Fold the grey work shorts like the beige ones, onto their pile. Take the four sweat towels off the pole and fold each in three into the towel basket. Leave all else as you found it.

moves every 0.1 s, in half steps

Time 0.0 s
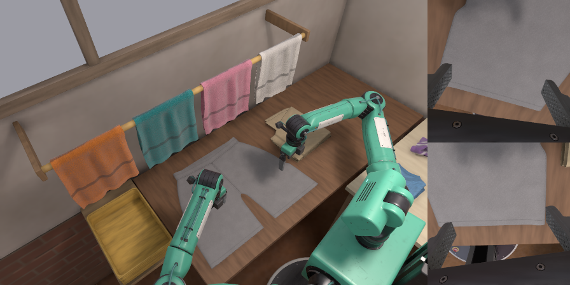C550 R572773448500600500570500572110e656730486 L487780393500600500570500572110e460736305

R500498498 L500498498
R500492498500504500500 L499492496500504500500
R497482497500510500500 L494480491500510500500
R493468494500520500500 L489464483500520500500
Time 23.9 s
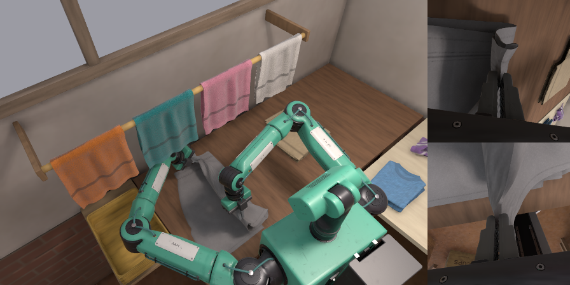C550 R515783386516597480580499560002e572719462 L468796471557570543556429543005e425748356

R471512473 L483504484
R471512475 L483504484
R472514476 L483506486
R472514476 L484506486
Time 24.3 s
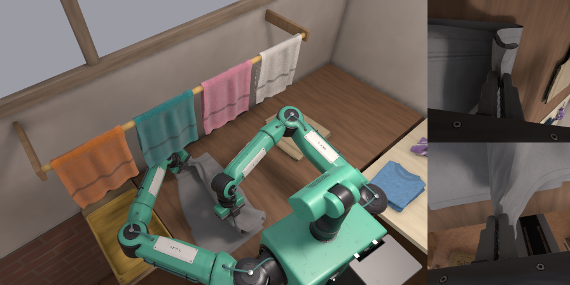C550 R508786381516597480580499560002e565721457 L464798467557570543556429543005e424749352

R472514478e472510480 L486506487
R474514478e472508478 L486506487
R474516478e474512480 L486506489
R476516479e474514480 L486506489
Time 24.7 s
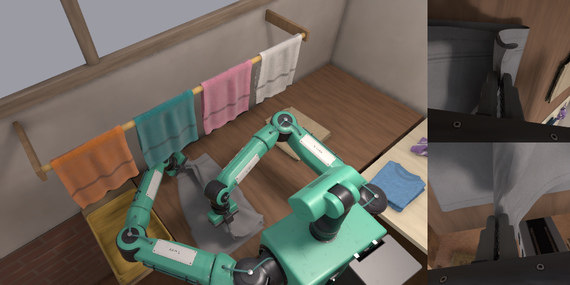C550 R502789376516597480580499560002e558723452 L460799465557570543556429543005e423750349

R477518481e477514483 L488508489
R479518481 L488508489500500502500
R481518482 L488508489
R481518484 L490508490499500504500
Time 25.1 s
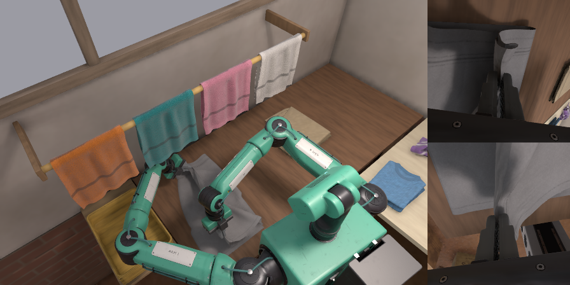C550 R497794373516597480580499560002e553725448 L457802463556571542557430543005e422751347

R483520484 L491508492
R484520486 L491508492498500502500
R488522487 L491510492498500502500
R488522489 L493510494499500504500
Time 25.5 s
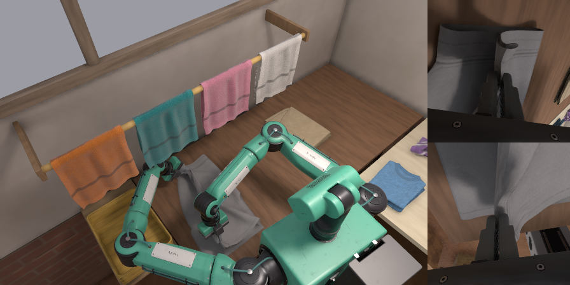C550 R493798370516597480580499560002e550729445 L455804461555573541558431544005e422752346

R488522487 L495512495499500504500
R492522490 L497510495
R497514495 L499506496
hold
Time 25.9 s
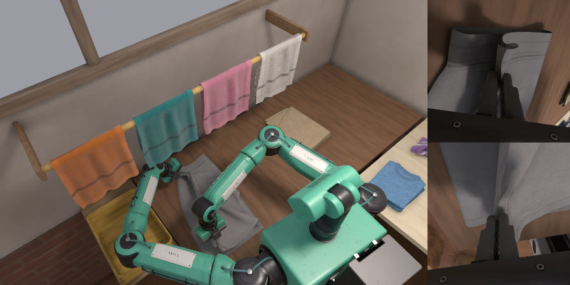C550 R491803368516597480580499560002e547731443 L454807460554574541559432544005e422752346

hold
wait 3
R502498498
L504496501
Le502494509
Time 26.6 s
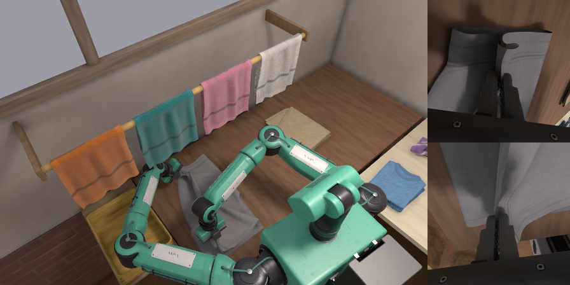C550 R491803368516597480580499560002e547731443 L454807460554574541559432544005e422752346

hold
L502498500
hold
hold
hold
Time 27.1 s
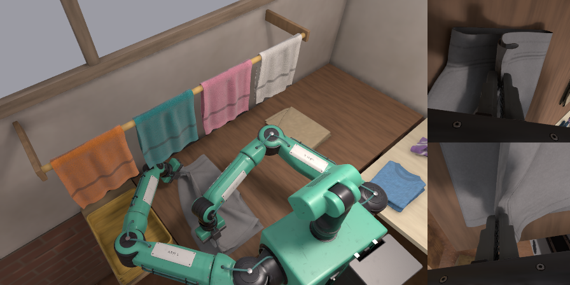C550 R491803368516597480580499560002e547731443 L454807460554574541559432544005e422751346

hold
R499502496 L498500498498500502500
R496508491498500502500 L495502495497500503500
R494516489 L493506494494498507500
R492520488497502503500 L491508492494498509500
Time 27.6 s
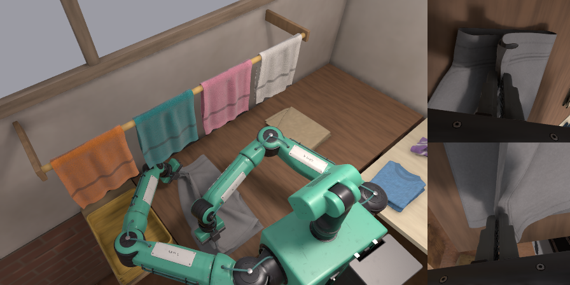C550 R490805367516597479580500560002e546732442 L453808459552576539561435546005e422750346

R494520489 L491506492494500509500
R494518491497500503500 L491508492494500509500
R496516491 L493506494494500507500
R497514493497500503500 L497506497494500509500
